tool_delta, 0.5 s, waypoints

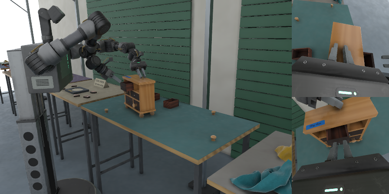R -193 329 1570, 67 64 36, 47 1 -88, 18. L -32 316 1630, 31 63 -71, -92 1 -39, 18. Base. Camera 574, -1 27 96, 100 3 0

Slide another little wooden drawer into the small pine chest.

R473493548499500500500 L493499505500498500500 B500500500
